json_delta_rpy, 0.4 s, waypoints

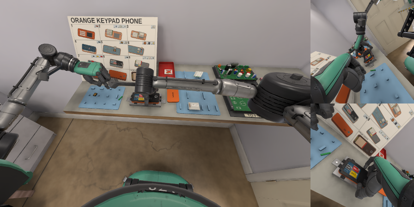R 469 77 21, 0 -1 -100, 100 4 0, 33, tips 16 14 110, 16 80 110, 6 44 65, -9 41 57, -22 41 52. L 482 262 66, 1 -39 -92, -1 92 -39, 0, tips 21 -44 80, 17 -48 125, 6 -44 74, -10 -40 66, -22 -39 60. Base. Head 5 46. Camera 134 7 430, 59 6 -80, 8 -100 -1

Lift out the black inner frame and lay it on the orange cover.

{"right": {"position": {"x": -0.7, "y": 0.2, "z": 11.0}, "thumb": {"thumb_x": 0.0, "thumb_y": 0.0, "thumb_z": -1.0}, "index": {"index_x": 0.0, "index_y": 0.0, "index_z": -0.8}, "middle": {"middle_x": 0.0, "middle_y": -0.4, "middle_z": 6.2}, "ring": {"ring_x": 0.0, "ring_y": -1.0, "ring_z": 4.0}, "little": {"little_x": 0.8, "little_y": -2.4, "little_z": 3.2}}, "left": {"position": {"x": 0.3, "y": 0.0, "z": -0.3}, "thumb": {"thumb_x": 0.0, "thumb_y": -0.1, "thumb_z": 0.0}, "index": {"index_x": -0.3, "index_y": 0.8, "index_z": 0.1}, "middle": {"middle_x": 0.0, "middle_y": 0.0, "middle_z": -0.1}, "ring": {"ring_x": 0.0, "ring_y": 0.0, "ring_z": -0.1}, "little": {"little_x": -0.2, "little_y": 0.4, "little_z": 0.7}}, "base": {"forward": -0.1, "left": 0.1, "turn_left": 0.0}}
